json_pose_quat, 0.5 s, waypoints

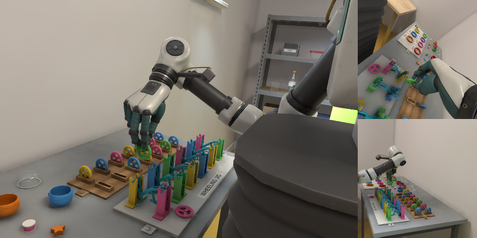R 406 -107 141, 8 3 -100, 0 100 3, 2, tips 15 38 124, 24 55 126, 7 55 125, -10 42 56, -22 42 51. Base. Camera 93 383 359, 41 -87 -26, -89 -45 10
{"arm": {"position": [0.406, -0.107, 0.141], "rotation": [0.042, 0.001, 0.999, 0.013], "gripper": 0.002, "thumb": [0.015, 0.038, 0.124], "index": [0.024, 0.055, 0.126], "middle": [0.007, 0.055, 0.125], "ring": [-0.010, 0.042, 0.056], "little": [-0.022, 0.042, 0.051]}, "base": [0.000, 0.000, 0.000]}

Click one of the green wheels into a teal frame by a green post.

{"arm": {"position": [0.323, -0.141, 0.140], "rotation": [0.006, 0.001, 1.000, 0.028], "gripper": 0.000, "thumb": [0.018, 0.057, 0.117], "index": [0.022, 0.047, 0.123], "middle": [0.006, 0.046, 0.120], "ring": [-0.010, 0.043, 0.056]}}
